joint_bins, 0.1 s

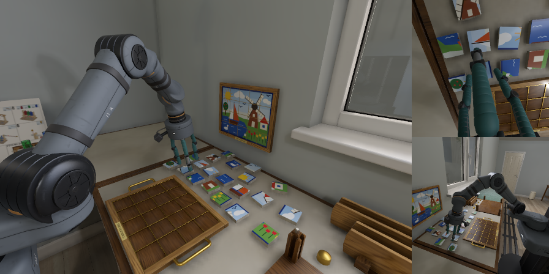R joints 15 -43 42 85 -21 50 -9, 649 160 39, 21 1 -98, 47 -88 10, 70. Torso joints 630. Base. Camera 218 -410 431, 63 68 -37, 73 -68 -1

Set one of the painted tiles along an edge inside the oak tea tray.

128 128 129 129 128 126 129 139 128 128 128 128
